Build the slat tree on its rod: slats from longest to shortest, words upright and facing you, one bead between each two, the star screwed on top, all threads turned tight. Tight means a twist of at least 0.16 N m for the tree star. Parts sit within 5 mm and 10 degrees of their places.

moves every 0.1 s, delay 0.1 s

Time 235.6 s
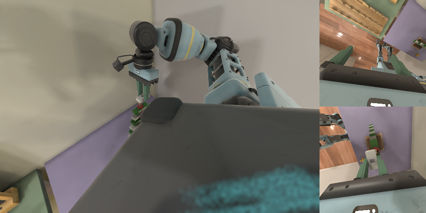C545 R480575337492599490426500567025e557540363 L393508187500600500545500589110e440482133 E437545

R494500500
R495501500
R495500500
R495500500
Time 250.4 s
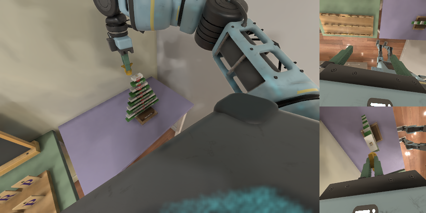C551 R462568359501600500553499415009e535522336 L386506245500600500583500555110e400480175 E467550

R500500500
hold
hold
R502500501
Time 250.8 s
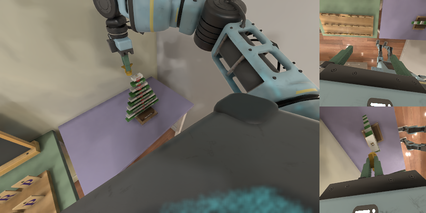C551 R462569360501600501554500416009e534522337 L386506245500600500583500555110e400480175 E467550

R504499501
R506499501
R506499502
R505499502
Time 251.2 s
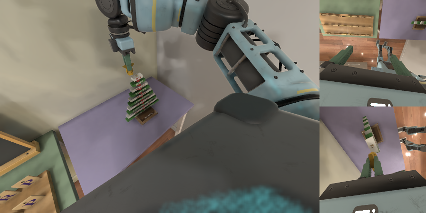C551 R464569360501600501554500416009e536522337 L386506245500600500583500555110e400480175 E467550

R505499502
R505499502
R505499502499500500500
R505499502
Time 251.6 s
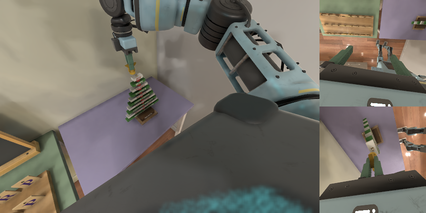C551 R466568361501600501554500416009e538522337 L386506245500600500583500555110e400480175 E467550

R505500502
R505500502
R506500501
R505501501
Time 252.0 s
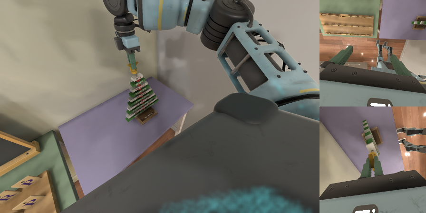C551 R468568362501600500554499416009e540522338 L386506245500600500583500555110e400480175 E467550

R504502502
R502504501
R501505500
R500506500
